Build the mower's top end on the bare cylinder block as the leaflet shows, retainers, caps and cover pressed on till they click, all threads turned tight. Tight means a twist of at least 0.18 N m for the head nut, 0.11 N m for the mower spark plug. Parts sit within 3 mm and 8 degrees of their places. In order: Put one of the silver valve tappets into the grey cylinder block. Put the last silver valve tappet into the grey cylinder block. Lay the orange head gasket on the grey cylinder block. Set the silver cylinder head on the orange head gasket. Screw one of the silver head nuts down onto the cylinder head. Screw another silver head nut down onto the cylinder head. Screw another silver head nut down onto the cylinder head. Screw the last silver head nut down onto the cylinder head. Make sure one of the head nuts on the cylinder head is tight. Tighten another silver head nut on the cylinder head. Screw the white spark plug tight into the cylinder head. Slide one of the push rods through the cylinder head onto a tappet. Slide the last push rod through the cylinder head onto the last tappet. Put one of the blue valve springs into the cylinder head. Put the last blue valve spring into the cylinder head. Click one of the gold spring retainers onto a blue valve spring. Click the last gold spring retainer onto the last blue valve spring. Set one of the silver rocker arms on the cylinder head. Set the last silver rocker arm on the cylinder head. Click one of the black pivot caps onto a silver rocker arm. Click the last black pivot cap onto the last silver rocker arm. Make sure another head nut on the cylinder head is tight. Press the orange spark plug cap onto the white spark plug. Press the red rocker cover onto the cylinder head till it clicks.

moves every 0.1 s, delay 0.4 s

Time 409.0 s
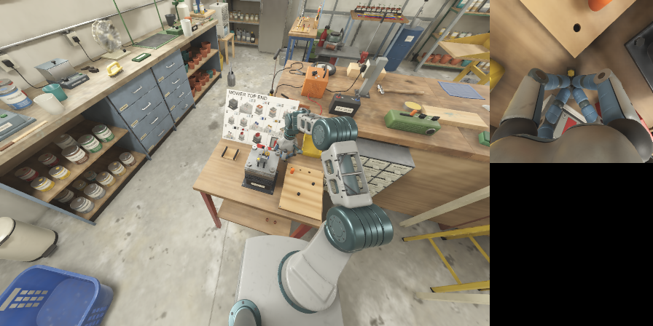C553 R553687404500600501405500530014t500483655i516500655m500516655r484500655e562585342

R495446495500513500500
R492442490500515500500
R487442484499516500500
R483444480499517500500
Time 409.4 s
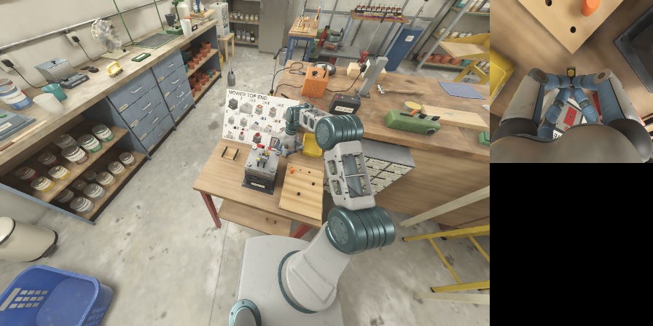C553 R553676403500600500406500535014t500483655i516500655m500516655r484500655e563582339

R478449474499517500500
R474453469500517500500
R470459465500517500500
R468465462499517500500
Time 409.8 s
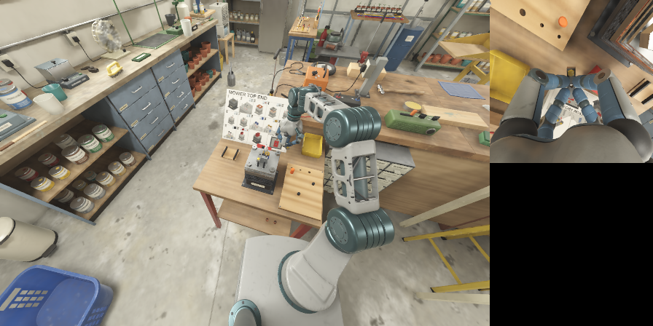C553 R549651398500600500417500555014t500483655i516500655m500516655r484500655e562570330

R465471458499517500500
R464477456499516500500
R465487458499513500500
R470496464499510500500
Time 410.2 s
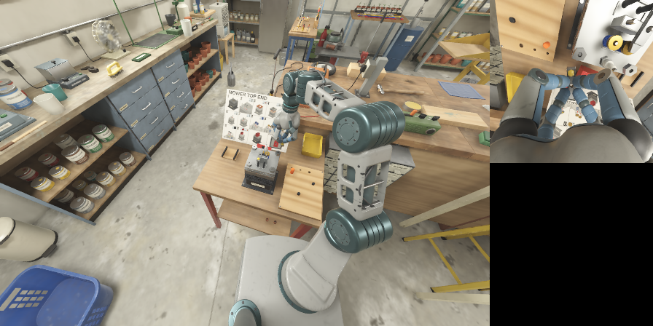C553 R537632384500600501433499575014t500483655i516500655m500516655r484500655e560559317

R481507477499506501500
R490513489499503501500
R497511497
hold
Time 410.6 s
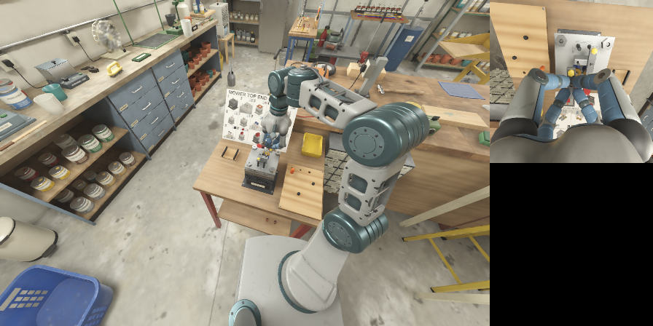C553 R523624367501600501451499587014t500483655i516500655m500516655r484500655e558552305

hold
hold
R500500500
R500502500499501500500
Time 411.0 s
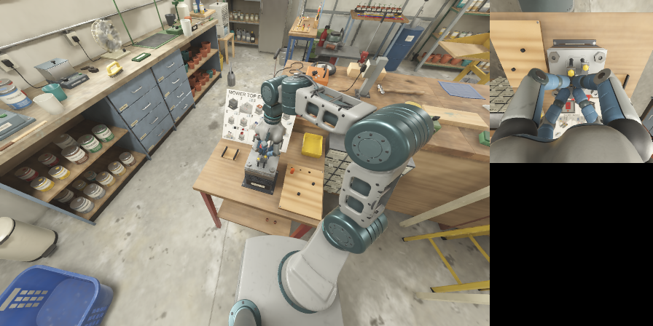C553 R519628362500600500455500589014t500483655i516500655m500516655r484500655e558552302

R500504500
R500505500
R500505500
R500505500
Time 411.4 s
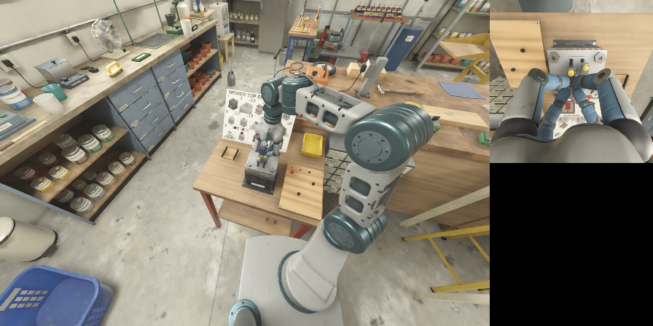C553 R519628362500600500455500589014t500483655i516500655m500516655r484500655e558552302

R500505500
R500505500
R500505500
R500505500
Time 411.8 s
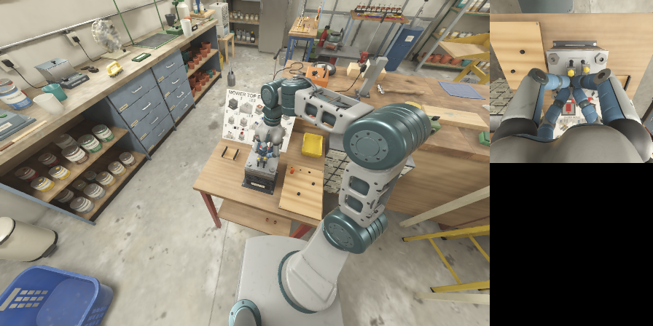C553 R519630362500600499456501590014t500483655i516500655m500516655r484500655e557552303

R500505500
R500505500e501504501
R500504500
R501502499
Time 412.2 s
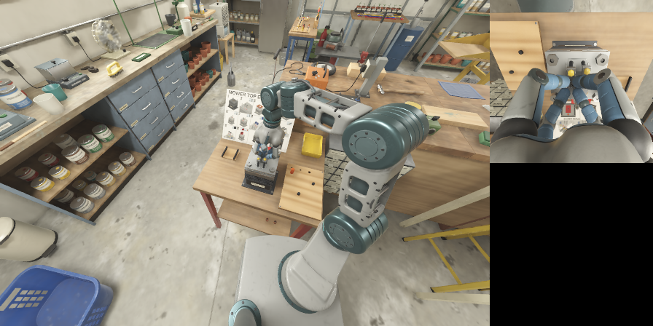C553 R519633362500600499456501590014t500483655i516500655m500516655r484500655e557552303

hold
hold
R500500500t500502499i493500497m500492496r508500496
R500499500t500498501i500500499m500499499r501500499
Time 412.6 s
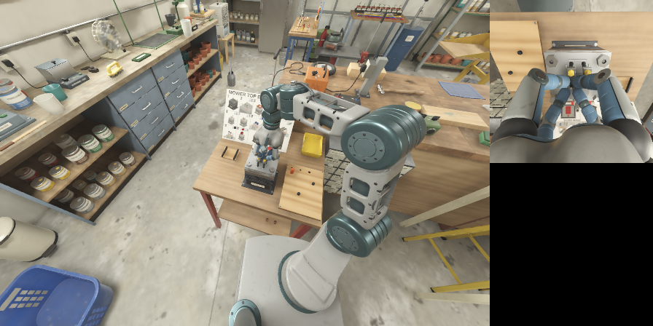C553 R519634362500600499456501590014t500483655i516500655m500516655r484500655e557553304

Rt500493502i507500502m500507502r494500501
R500499500t500491503i510500503m500510503r491500502
Rr491500503
Rt500497501i507500502m500507502
R499499500i507500502m500507502r498500501
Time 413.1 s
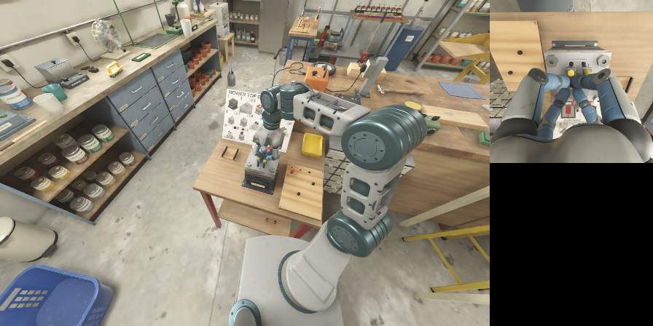C553 R519634362500600499456501590015t500483655i516500655m500516655r483500655e557553304

R499490500m500507502r499500500
R503482499
R520488491i502500501m500502501
R537501483i499500500m500498500
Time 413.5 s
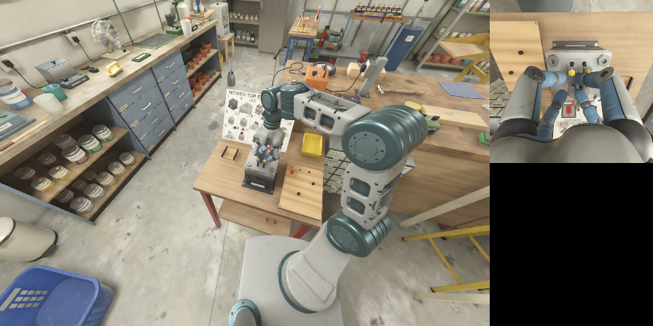C553 R519634362500600499456501590029t500474658i522500656m500522656r475500658e557553304

R547520478i498500500
R547535478t500501500m500497499r501500500
R545544479i498500500
R544547480
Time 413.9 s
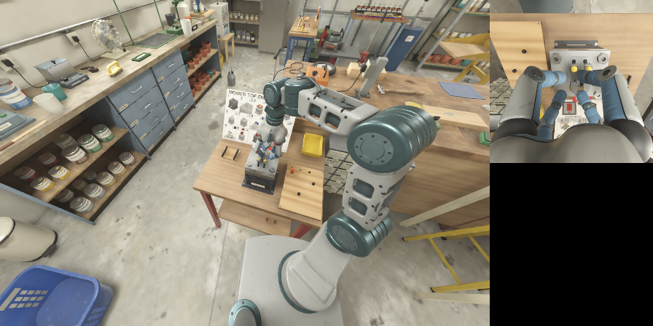C553 R523629361500600499456501590035t500474657i528500658m500528658r474500658e560552300

R543549481
R540549482
R534548484501500500500
R527545487
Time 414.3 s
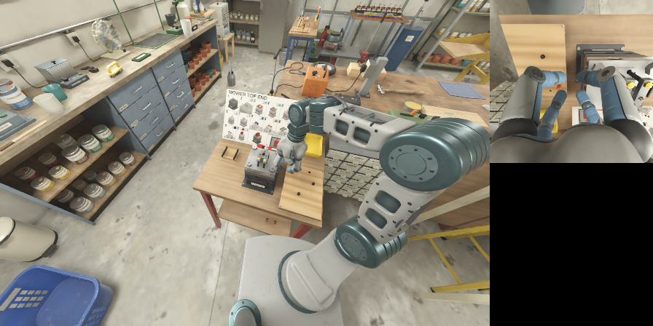C553 R542642351500600499456500590032t500475657i526500658m500525658r475500658e569550291

R516536493e502510513
R506525498e499509513
R501513499e499506506
Re499502503
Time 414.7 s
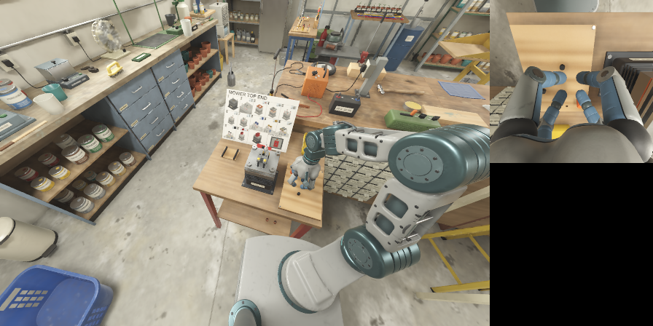C553 R559664344500600500455500590031t500475657i525500658m500525657r475500658e573552291

hold
hold
R499506501i499500500r501500500
R499512500t500504499i494500498m500495498r506500498
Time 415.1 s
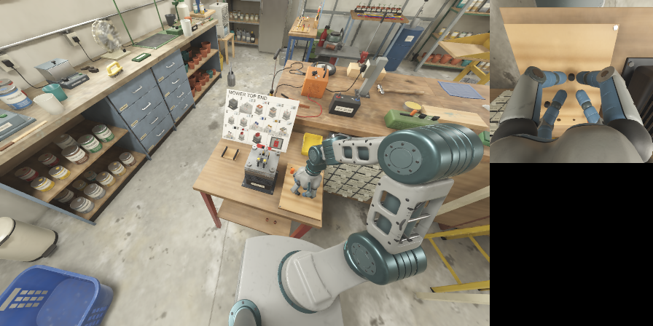C553 R563675342500600500455500590031t500475657i525500658m500525657r475500658e574555296

R500516500t500503500i497500500m500496500r504500500
R500515500t500502499i496500499m500496499r504500499
R500512500t500502501i499500501m500498501r501500501
R500508500t500502499i497500499m500498499r503500499
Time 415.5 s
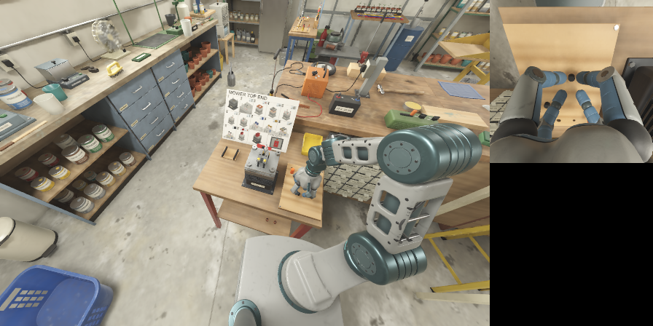C553 R563676342500600500456500590031t500475657i525500658m500525657r475500658e573556297

R500504500t500501501i500500501m500500501r500500501
hold
Rt500499500i499500500m500501500r500500501
Rt500503499i494500498m500494498r506500498
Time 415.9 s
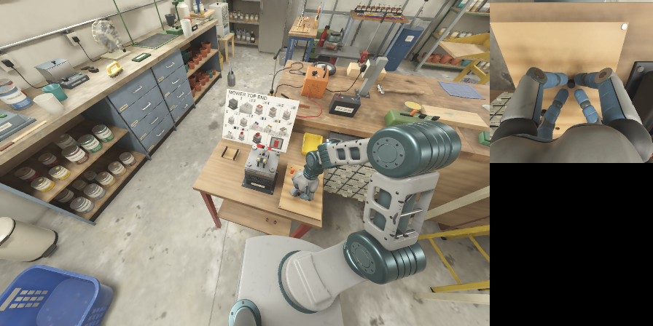C553 R563683342500600500456500590023t500478657i521500657m500521657r480500657e572558301

Rt500505498i492500497m500492497r508500497
Ri493500497r507500497
Rt500503499
Ri496500498r504500498
Rm500497499
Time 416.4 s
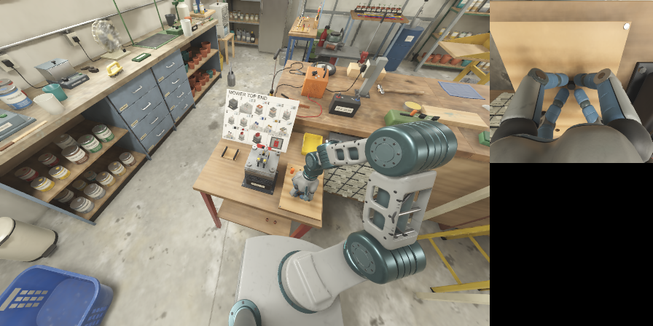C553 R563683342500600500456500590021t500480657i518500657m500520657r481500657e572559302

hold
hold
hold
R500500501
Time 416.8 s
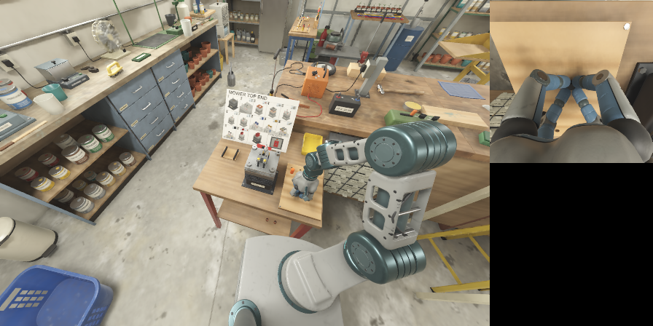C553 R563684342500600500456500590012t500484656i515500656m500515655r485500656e572559302

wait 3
R500489500
R499477500
R496462501
R491451504
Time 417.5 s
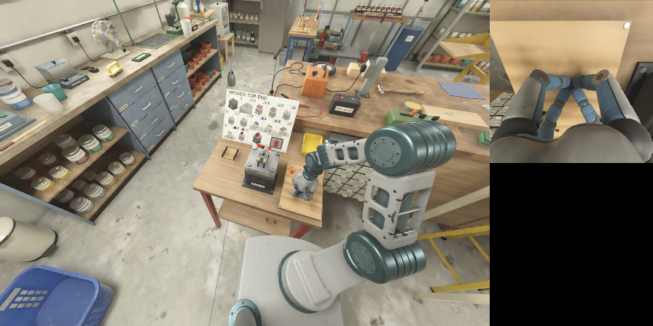C553 R563684342500600500456500590012t500484656i515500656m500515655r485500656e572559302

R483445509
R474444512
R466446516
R460450518
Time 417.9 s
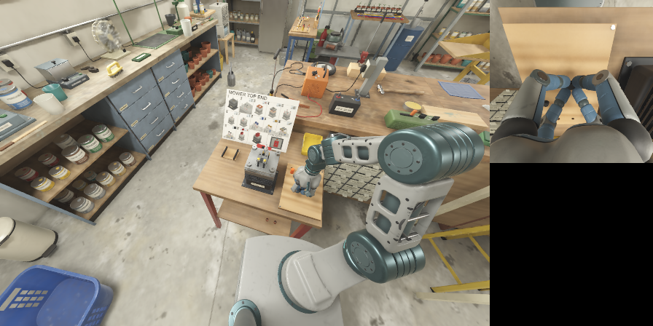C553 R562672342500600500455500590012t500484656i515500656m500515655r485500656e573555296

R455456520
R452460522
R449464523
R448469524
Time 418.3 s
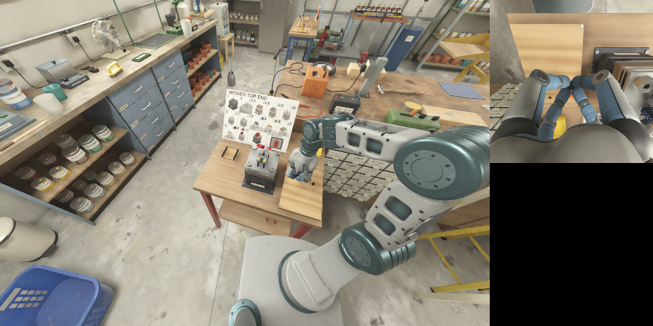C553 R550648348500600501456499590012t500484656i515500656m500515655r485500656e573550287

R449477523
R453486521
R468499514
R484510507
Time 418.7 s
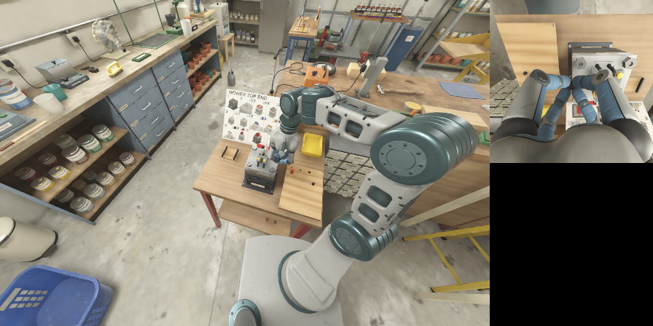C553 R530631357500600500456500590012t500484656i515500656m500515655r485500656e565550294

R495509503
R499504501
hold
Rm500497498
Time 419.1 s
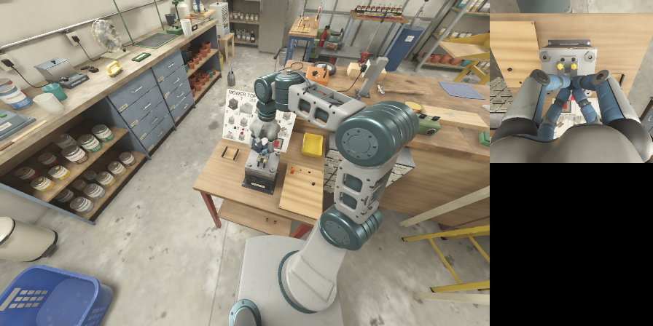C553 R514627364500600500456500590012t500484656i515500656m500515655r485500656e555552305

hold
R500502500
R500504500
R500505500
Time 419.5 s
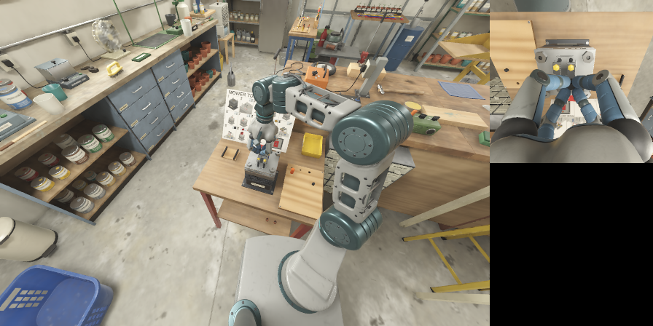C553 R513629365500600500456500590012t500484656i515500656m500515655r485500656e553553306

R500505500e501504501
R500504500
R500504500
R499505500
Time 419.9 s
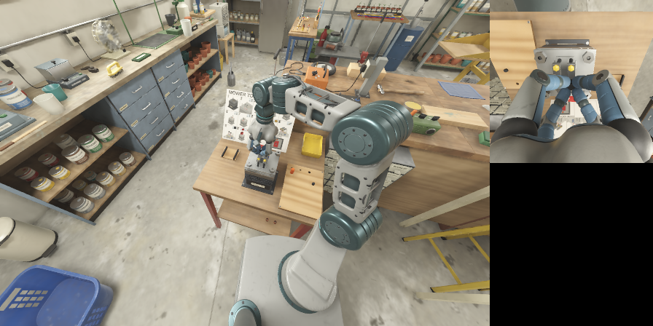C553 R513630365500600500456500590011t500484656i515500656m500515655r485500656e553553306

R500505500
Ri498500499m500499500r503500499
R500500500i497500499
Rr504500498
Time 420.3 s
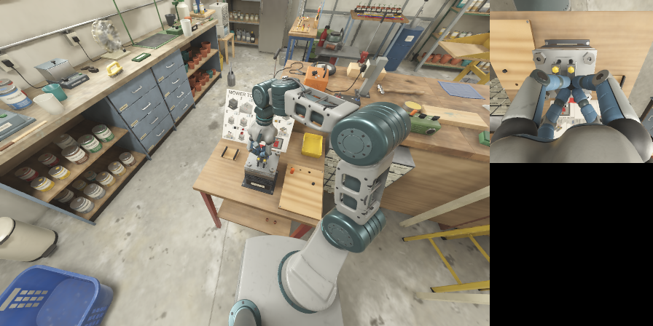C553 R512632365500600500456500590011t500484656i515500656m500515655r485500656e553554307

Rm500498499
hold
hold
hold
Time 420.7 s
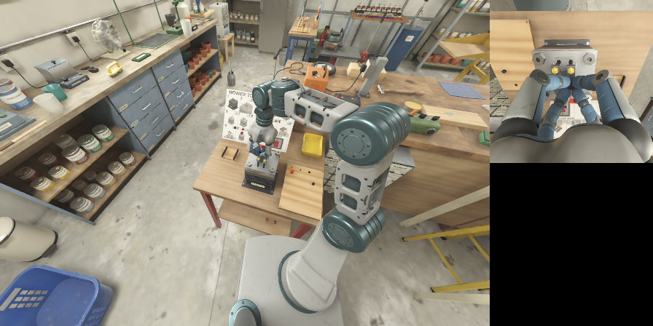C553 R512633365500600500456500590011t500484656i515500656m500514655r485500656e553554307

R500502500t500504498i493500496m500494497r508500496
R500503500t500514492i478500487m500480488r522500486
R500504500t500524484i465500473m500467474r536500472
R500506500t500526481i461500467m500463469r540500466
Rt500520487i467500473m500471477r534500473
R500510501t500517488r532500474
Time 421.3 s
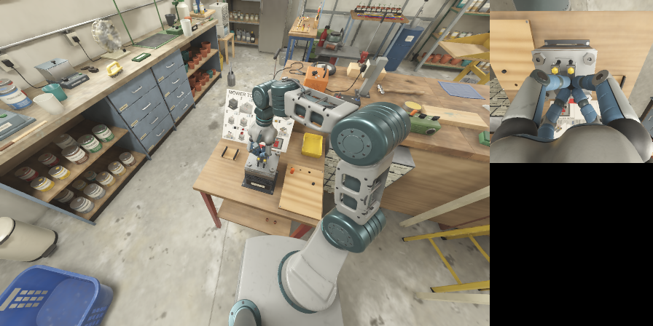C553 R512633365500600500456500590010t500484656i514500655m500514654r485500656e553554307

Rt500518488m500471476r533500473
Rt500489506i504500505m500511506r496500505
hold
Rt500492504i504500502m500507504r495500502
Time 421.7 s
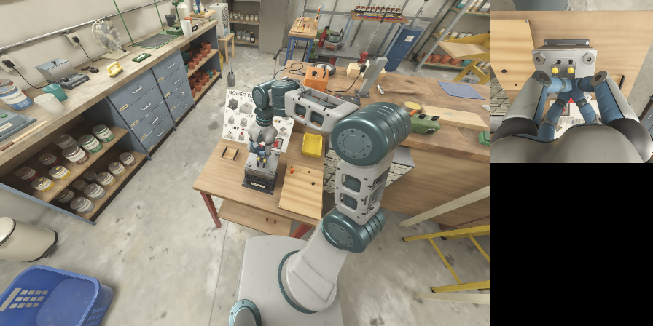C553 R512632365499600501456499590000t500491652i510500653m500508651r490500653e553554307

R500509500t500501500i497500498m500498500r503500498
Rt500504498i493500495m500494497r505500497
Rt500505498i491500495m500493497r507500497
Rt500505498i490500495r508500497
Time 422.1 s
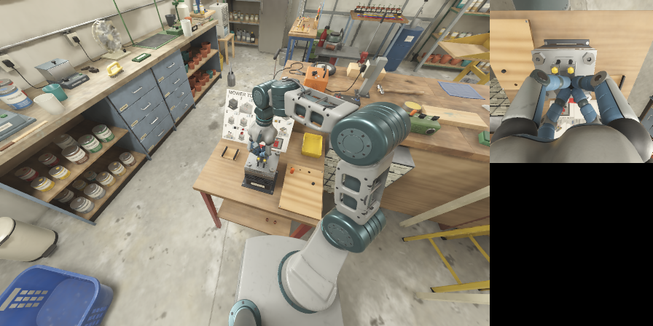C553 R512633365500600500456500590014t500483656i515500658m500515656r485500657e553554307

R500506499t500506498i489500495m500493497r508500497
R500508499t500507497i488500494m500492496r509500496
R500509499i486500493m500491496r510500495
R499510499t500508496i485500492m500490494r511500494
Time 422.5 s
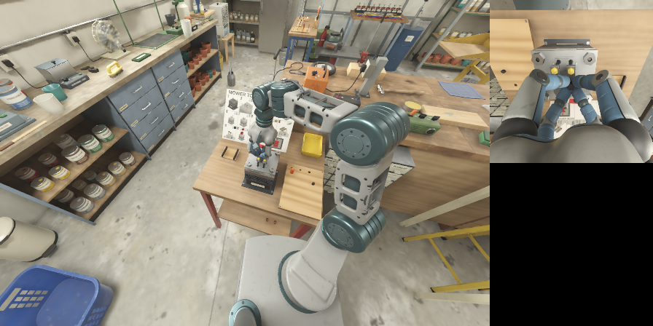C553 R512634365500600501456499590011t500483656i516500657m500514655r486500655e553554307

R499510499i484500491m500489494r512500494
Rt500509495i483500491m500488494r513500494
Rt500510495i482500490m500487493r514500493
Rt500511494i481500489m500486492r515500492
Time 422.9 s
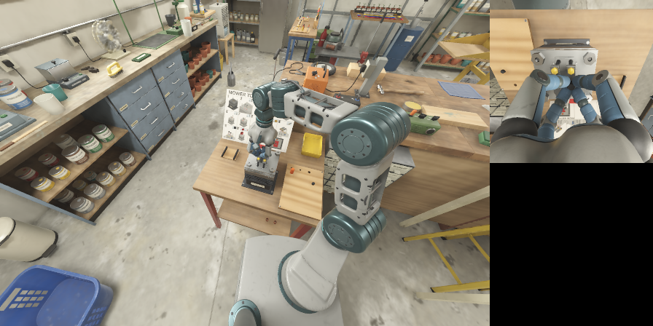C553 R513634365499600501456499590010t500484656i516500657m500513655r487500654e553554307

Rt500512494i480500489m500485492r516500492
Ri479500488m500484491r517500491
Rt500513493i477500487m500483490r518500490
R499511499t500514492i476500485m500482489r519500489
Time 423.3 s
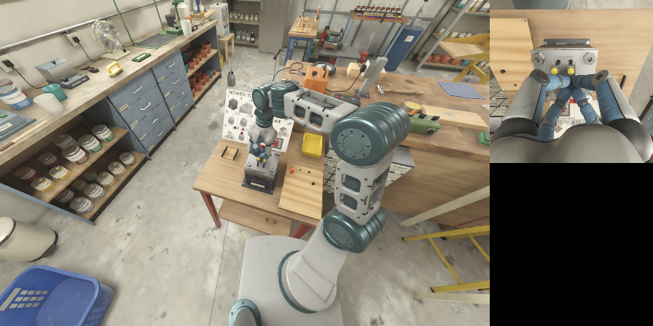C553 R512634366499600501456499590010t500484656i516500657m500512654r487500654e553554307

R499513499
R499514499t500515492i474500484m500480488r521500488
R499515499t500516491i473500483m500480487r521500487
Rt500517491i472500482m500479487r522500487
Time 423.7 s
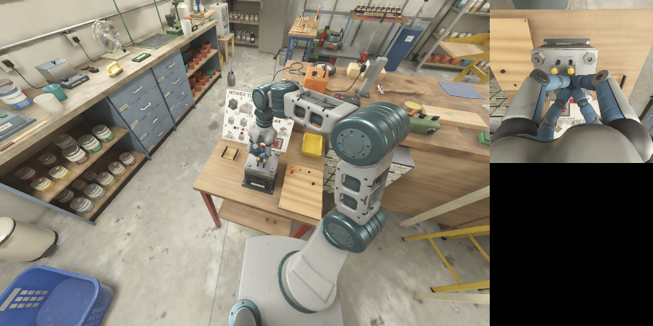C553 R512634366499600501456499590009t500484656i516500657m500512654r488500654e553554307

hold
Rt500518489i470500480m500478485r523500485
Rt500519489i469500479m500477485r524500485
Rt500520488i468500478m500476484r525500484
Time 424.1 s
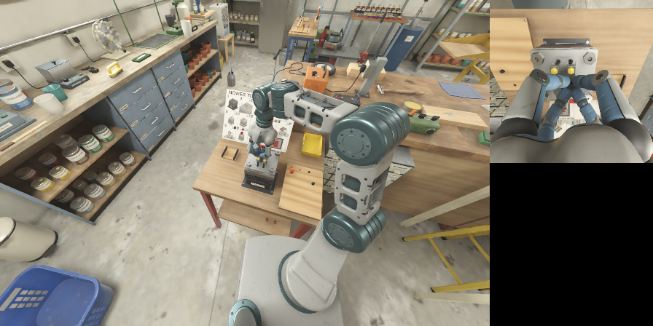C553 R512634366499600501456498590008t500484656i516500657m500511653r489500653e553554308

Ri468500477m500475483r526500483
Rt500521487i467500476m500474482
R499514498i466500475r527500481
R499512498t500522486i465500474m500473480r528500480
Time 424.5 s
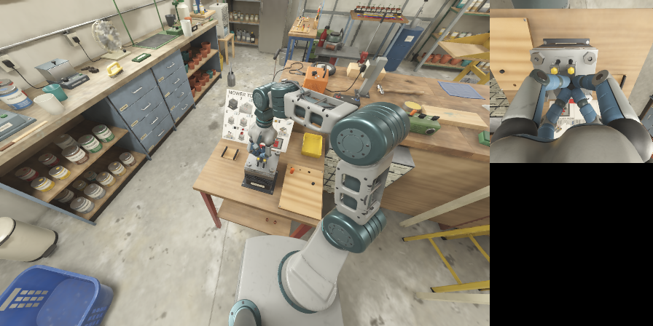C553 R512634366499600501456498590008t500484656i516500657m500511653r489500653e553554308

R499509498t500523486i464500474m500472480r529500480
R499507498t500524485i463500472m500471479r530500479
R499504498i462500471m500470478r531500478
R499502498t500525484i461500470m500469477r531500477
R499500498t500525483i461500469m500469475r532500475
R499497498t500526483i460500468m500468474r533500474
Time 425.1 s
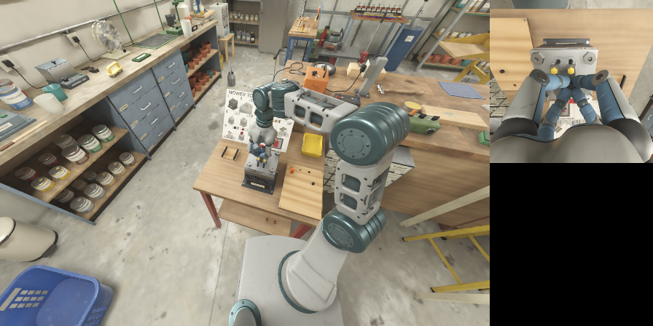C553 R513634366499600501456499590008t500484656i516500657m500510653r489500653e553554307

R499496498t500527482i459500466m500467473r534500473
R499496498
R499498498t500528481i457500464m500466472r534500472
Ri456500463m500466471r535500471
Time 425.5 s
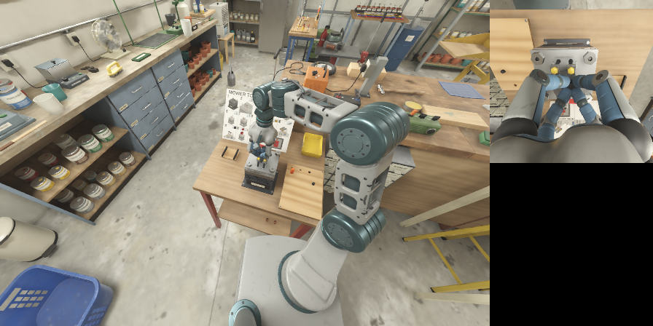C553 R513634365500600500456500590008t500484656i516500657m500510653r490500653e553554307

Rt500529480i456500462m500465470r535500470
Rt500523485i464500473m500472478r529500478
Rt500508496i486500493m500490494r510500494
Rt500499500i501500500m500501500r499500500
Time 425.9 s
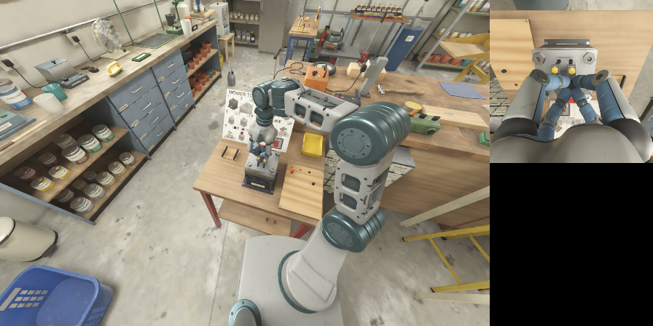C553 R513633365500600500456500590007t500484656i516500657m500510653r490500653e553554307

Rt500497500i503500500m500503500r497500500
hold
hold
hold
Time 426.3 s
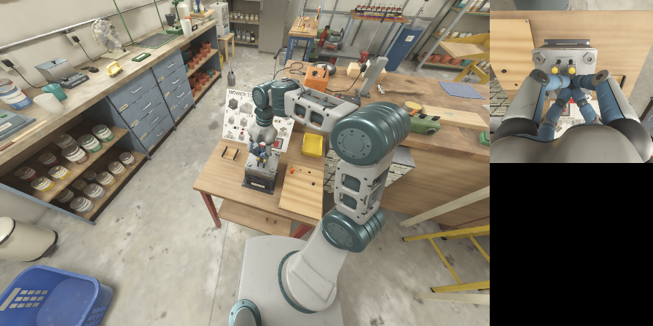C553 R513633365500600500456500590008t500484656i516500657m500510653r490500653e553554307

hold
hold
hold
R500499500
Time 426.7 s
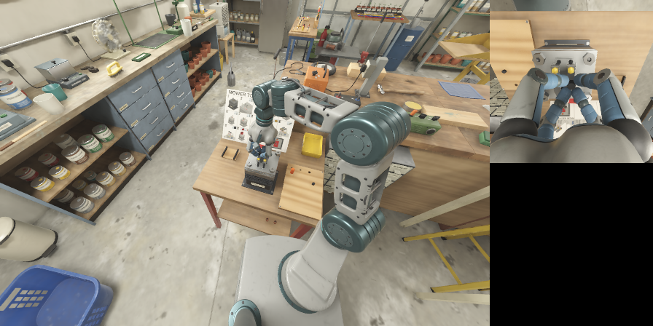C553 R513633365500600500456500590014t500481656i519500657m500513653r487500653e553554307

R500497500
R500495500
R500494500
R500493500
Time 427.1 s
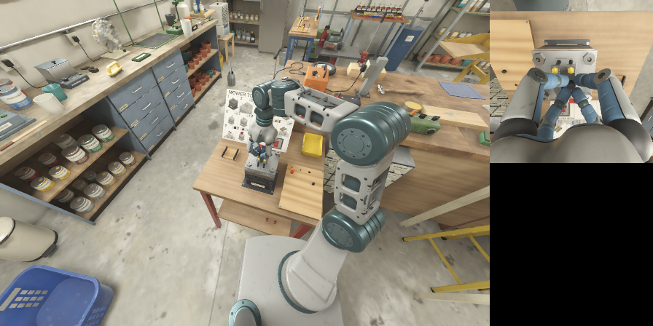C553 R513633365500600500456500590014t500481656i519500657m500513653r487500653e553554307

R500494500
hold
hold
hold
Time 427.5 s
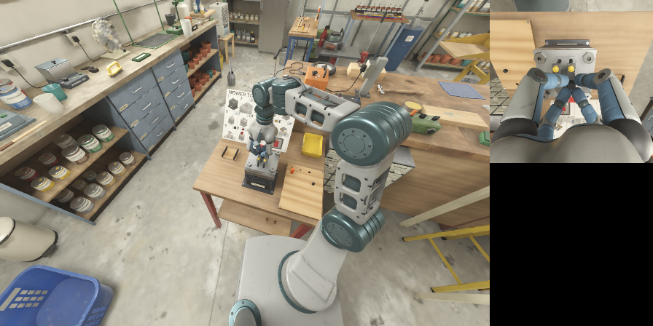C553 R513630365500600500456500590014t500481656i519500657m500513653r487500653e553553307

Rt500501501i496500500m500504504r496500504
hold
Rt500502501i496500500m500502503r498500503
Rt500503501i496500500m500498501r502500501
Rt500503501i495500500m500497501r504500501
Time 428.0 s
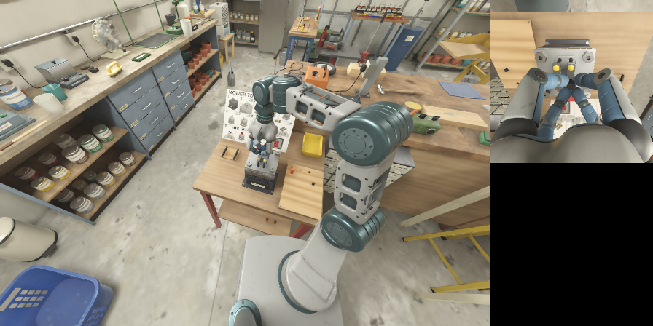C553 R513629365500600500456500590014t500481656i519500657m500513653r487500653e554553306

Rt500499500i501500500m500496500r499500500
Ri501500500m500496501
Rm500497500
Rt500505499i493500498m500496498r507500498
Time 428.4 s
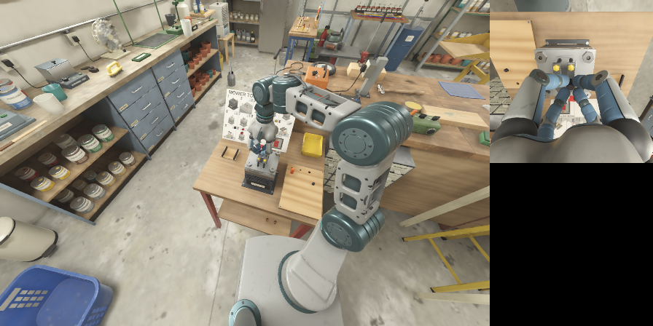C553 R513629365500600500456500590015t500482657i516500657m500516657r483500657e554553306

Rt500508497i489500495m500494495r510500496
Ri491500496m500494496
hold
hold
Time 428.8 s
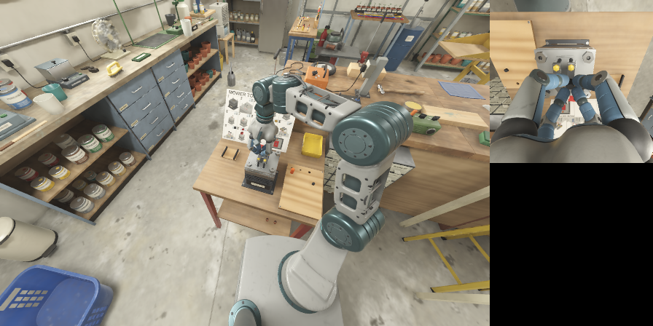C553 R513629365500600500456500590013t500481657i516500658m500513658r483500657e554553306

R502492499
R508485496
R522493490
R537508485
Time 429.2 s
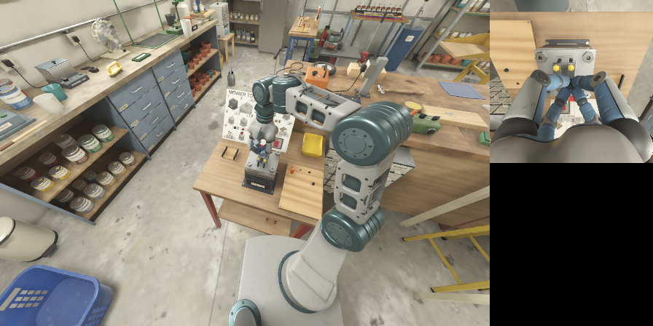C553 R513629365500600500456500590010t500483657i514500657m500513657r485500657e554553306

R546522482
R548531480
R546537480
R543541482
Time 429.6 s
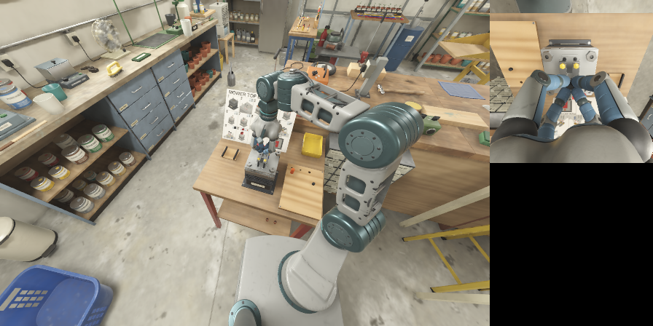C553 R517626363500600500456500590010t500483657i514500657m500513657r485500657e557552303

R539545484
R536547485
R531551487
R525553489
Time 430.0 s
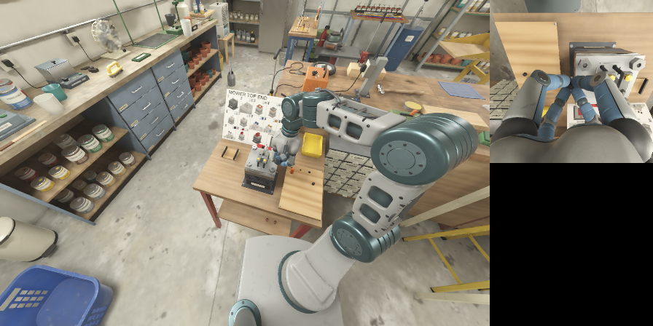C553 R537638355500600500456500590010t500483657i514500657m500513657r485500657e567550293

R517552493e499514521
R510547496e497517523
R504535498
R501523500
